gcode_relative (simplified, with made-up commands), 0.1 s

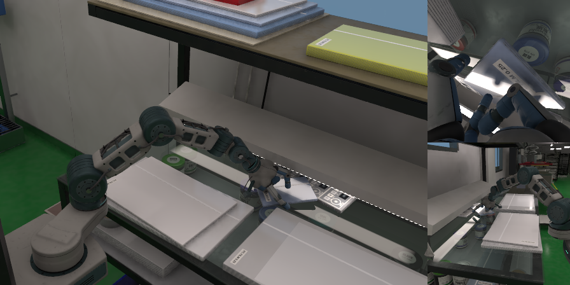R 754 -335 861, 55 -43 -72, 69 72 9, 155, tips 0 -82 157, -24 0 98, 0 92 159, -31 0 158. Camera -451 -869 1806, 71 49 -51, 60 -80 6

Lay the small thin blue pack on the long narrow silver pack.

G91 G1 X0.0 Y0.0 Z0.0 A0.0 B0.0 C0.0 S160.4
M100 (middle) 0.0 1.4 -0.1
